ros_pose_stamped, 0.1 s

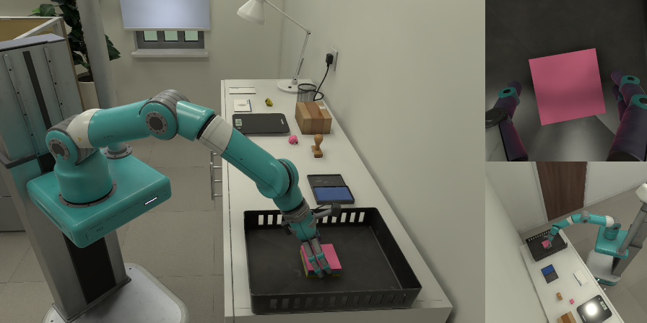R 638 251 838, 43 27 -86, 62 -78 6, 99, tips 0 -57 122, 10 55 123, -10 58 123. Camera 892 -314 1460, -56 63 -54, 75 67 1
pose: {position: {x: 0.6383, y: 0.2511, z: 0.8383}, orientation: {x: -0.909, y: -0.326, z: -0.254, w: 0.056}}
gripper: {position: 0.0989}
thumb: {thumb_x: 0.0000, thumb_y: -0.0567, thumb_z: 0.1225}
index: {index_x: 0.0097, index_y: 0.0546, index_z: 0.1232}
middle: {middle_x: -0.0097, middle_y: 0.0584, middle_z: 0.1232}

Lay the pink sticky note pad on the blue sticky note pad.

gripper: {position: 0.0991}
thumb: {thumb_x: 0.0000, thumb_y: -0.0571, thumb_z: 0.1223}
index: {index_x: 0.0097, index_y: 0.0551, index_z: 0.1232}
middle: {middle_x: -0.0097, middle_y: 0.0568, middle_z: 0.1229}
